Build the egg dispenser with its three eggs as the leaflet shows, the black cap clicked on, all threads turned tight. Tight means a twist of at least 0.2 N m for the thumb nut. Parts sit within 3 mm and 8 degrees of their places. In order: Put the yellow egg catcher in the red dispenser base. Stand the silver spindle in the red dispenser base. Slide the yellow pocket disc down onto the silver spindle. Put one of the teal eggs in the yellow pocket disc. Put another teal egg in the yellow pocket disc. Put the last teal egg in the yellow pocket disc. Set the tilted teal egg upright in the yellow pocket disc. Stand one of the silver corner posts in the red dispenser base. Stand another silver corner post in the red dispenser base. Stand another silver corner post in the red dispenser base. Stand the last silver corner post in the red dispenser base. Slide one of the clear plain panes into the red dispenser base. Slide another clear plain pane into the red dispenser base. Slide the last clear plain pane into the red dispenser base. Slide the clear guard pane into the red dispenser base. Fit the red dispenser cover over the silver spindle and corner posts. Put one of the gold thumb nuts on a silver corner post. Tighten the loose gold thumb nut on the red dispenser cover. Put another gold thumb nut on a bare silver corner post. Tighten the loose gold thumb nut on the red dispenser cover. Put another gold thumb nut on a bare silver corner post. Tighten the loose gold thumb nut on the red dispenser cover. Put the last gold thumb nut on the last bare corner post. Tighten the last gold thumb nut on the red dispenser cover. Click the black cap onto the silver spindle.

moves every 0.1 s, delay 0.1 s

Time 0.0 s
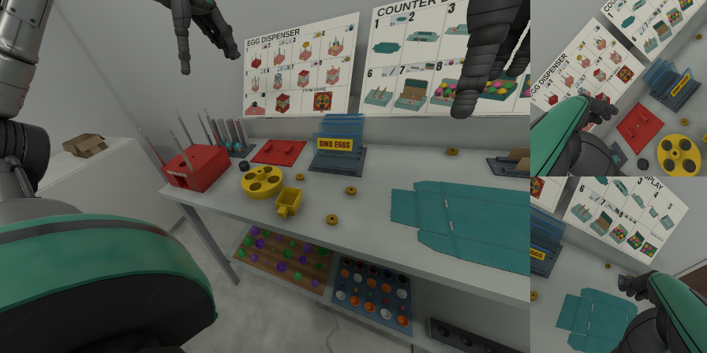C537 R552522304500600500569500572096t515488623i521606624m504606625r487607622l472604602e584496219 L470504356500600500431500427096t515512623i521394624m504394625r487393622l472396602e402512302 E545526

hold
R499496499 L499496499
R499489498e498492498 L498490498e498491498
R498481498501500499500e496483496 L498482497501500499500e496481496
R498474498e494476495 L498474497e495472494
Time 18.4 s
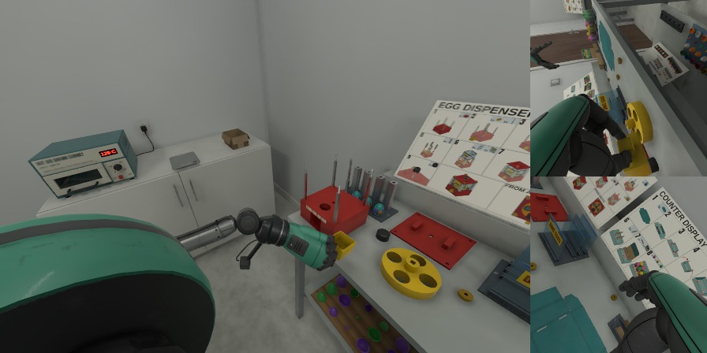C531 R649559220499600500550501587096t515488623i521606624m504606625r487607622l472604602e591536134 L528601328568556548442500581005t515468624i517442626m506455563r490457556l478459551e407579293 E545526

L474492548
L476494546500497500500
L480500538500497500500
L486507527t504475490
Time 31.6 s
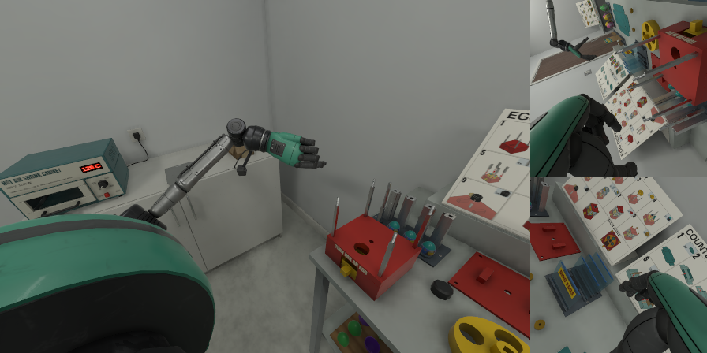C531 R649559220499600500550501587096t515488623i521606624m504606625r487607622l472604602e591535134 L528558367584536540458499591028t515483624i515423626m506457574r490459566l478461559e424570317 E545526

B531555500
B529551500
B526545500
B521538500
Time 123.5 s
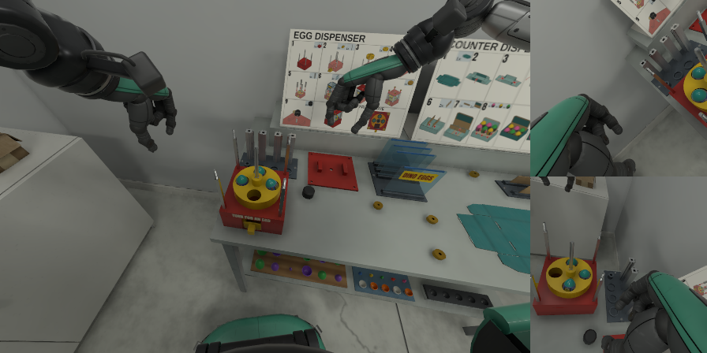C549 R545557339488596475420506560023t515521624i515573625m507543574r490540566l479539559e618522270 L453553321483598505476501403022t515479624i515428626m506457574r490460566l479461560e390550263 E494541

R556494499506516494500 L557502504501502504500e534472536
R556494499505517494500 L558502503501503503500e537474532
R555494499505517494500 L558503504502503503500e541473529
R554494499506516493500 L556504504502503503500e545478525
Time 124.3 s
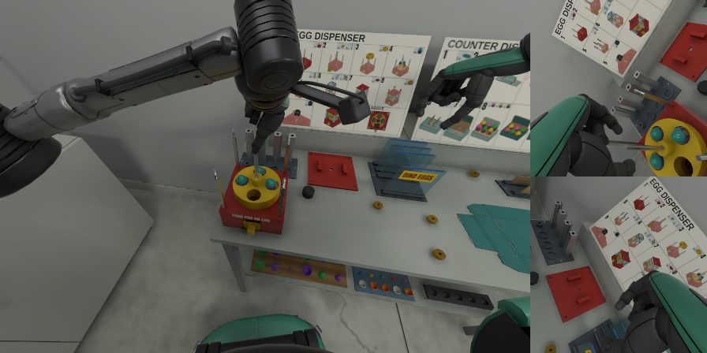C549 R591552340498600496457503590023t515521624i515573625m507543574r490540566l479539559e627530245 L499558325471595509470500405022t515479624i515428626m506457574r490460566l479461560e423533289 E494541

R510498500 L509531501
R502499500 L503532501
L501533500500500500500
L500532500
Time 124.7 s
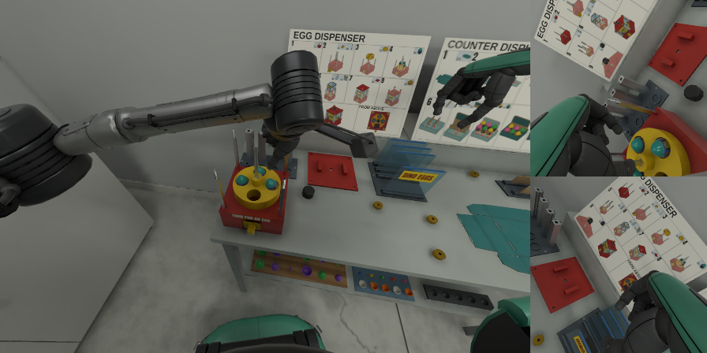C549 R598552340500600498463502593023t515521624i515573625m507543574r490540566l479539559e628531243 L505570326471595510469500405022t515479624i515428626m506457574r490460566l479461560e427539289 E494541

L500527500e497510498
L499521499e497506498
L499511499
hold
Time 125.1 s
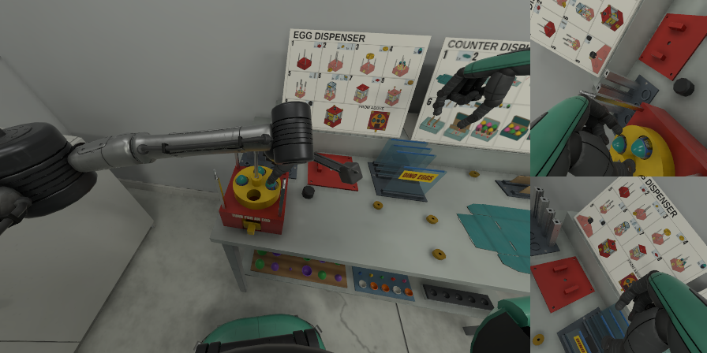C549 R598552340500600498462502593023t515521624i515573625m507543574r490540566l479539559e628531243 L505582326471595510469500405022t515479624i515428626m506457574r490460566l479461560e427543288 E494541

L500501500
L500500500
L500501500
L498506501
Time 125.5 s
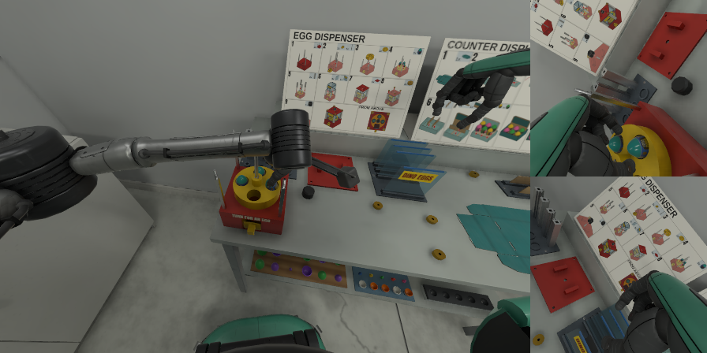C548 R598552340500600498462502593023t515521624i515573625m507543574r490540566l479539559e628531243 L505583326471595510469500405022t515479624i515428626m506457574r490460566l479461560e426544288 E494541

L495512501
L494515501
L496513501
L497508501
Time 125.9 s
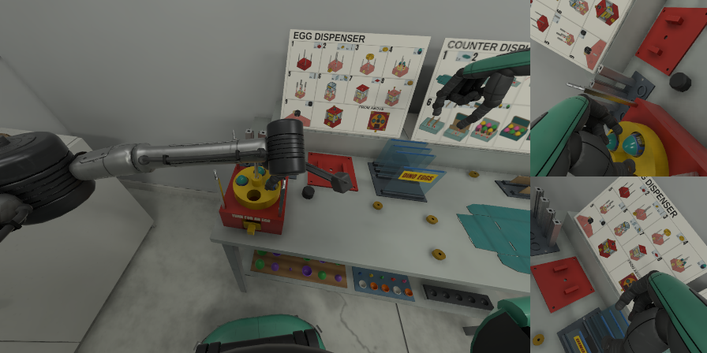C548 R598552340500600498462502593023t515521624i515573625m507543574r490540566l479539559e628531243 L504588326471595510469500405022t515479624i515428626m506457574r490460566l479461560e425546287 E494541

hold
L500500500
Lt501496500i500505500
Lt501493500i500507500
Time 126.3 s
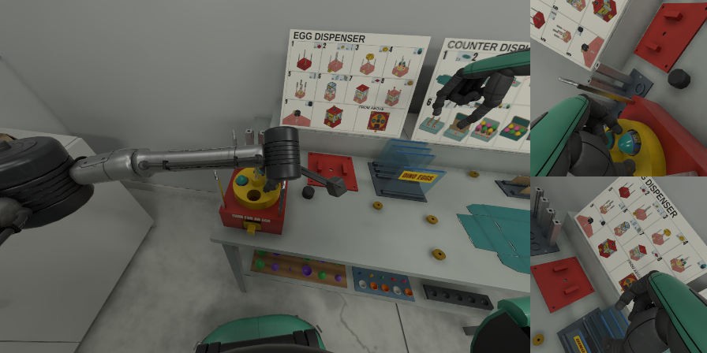C548 R598552340500600498462502593023t515521624i515573625m507543574r490540566l479539559e628531243 L503590326471595510469500405022t515479624i515428626m506457574r490460566l479461560e424547287 E494541

Lt500494500i499507500
Lt500495500i500507500
Lt499496500i500508500
Lt500496500i501508500
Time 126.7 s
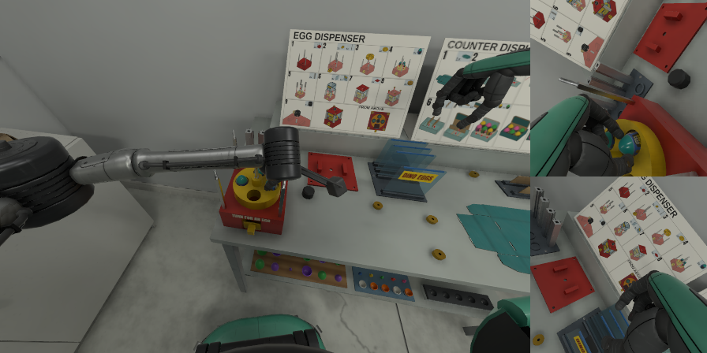C548 R598552340500600498462502593023t515521624i515573625m507543574r490540566l479539559e628531243 L503590326471595510469500405012t515473624i515435626m506457574r490460566l479461560e424547287 E494541

Lt500500499i500504499
Lt501495499i501507498m500500499r500500499l500499499
Lt501494498m500500497r500500497l501499498
Lt501492498i501506498l501500497
